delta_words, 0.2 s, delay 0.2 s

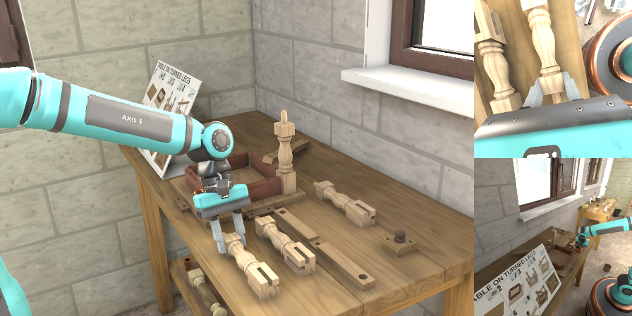R -49 552 840, 16 93 -34, -91 -1 -42, 37. Base. Camera 570, -3 39 92, 100 7 0

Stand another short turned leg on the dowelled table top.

R right 1 up 12 away 2 tipaway 1 cw 1 close 11 B500500500
